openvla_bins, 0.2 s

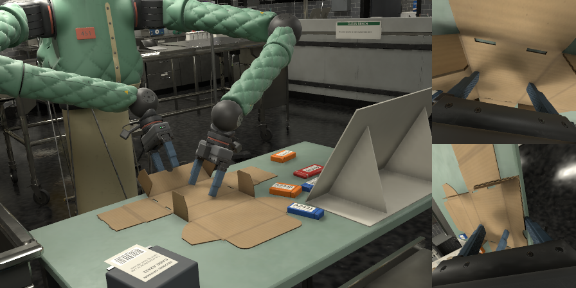R -137 69 1353, 37 91 -18, -46 34 82, 83. L -37 118 1322, -33 94 3, 53 21 -82, 103. Base. Camera 504, -6 -96 -28

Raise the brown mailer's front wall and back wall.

133 127 119 153 123 139 190 128 128 128 128 128 128 240 128 128 128
